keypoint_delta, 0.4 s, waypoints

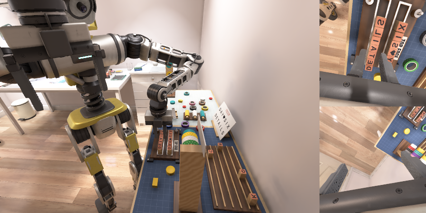R -180 116 267, 0 100 0, 78 0 63, 110. L -21 442 497, 0 100 0, 99 0 -11, 28. Base. Camera 526, -3 51 86, 100 5 0

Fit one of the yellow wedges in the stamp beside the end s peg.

R500500500 L484501374501500501501500501 B500500500
